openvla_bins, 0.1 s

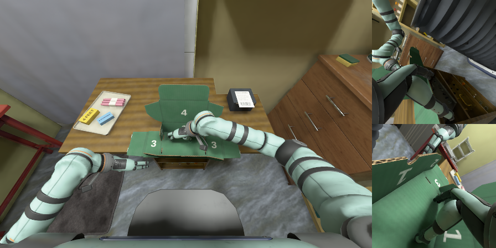R -28 74 599, -2 40 92, -100 -6 1, 81, tips 13 -10 102, 17 84 106, 4 90 105. L -215 175 524, 2 28 96, -100 2 1, 81, tips 13 11 103, 18 -90 104, 3 -89 105. Base. Head 0 48. Camera 1318, 0 -54 -84

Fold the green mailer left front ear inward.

128 128 128 128 128 128 219 128 128 128 128 128 128 128 128 128 128 128 128 128 128 128 255 128 128 128 128 128 128 128 128 128 128 128 128 128 128
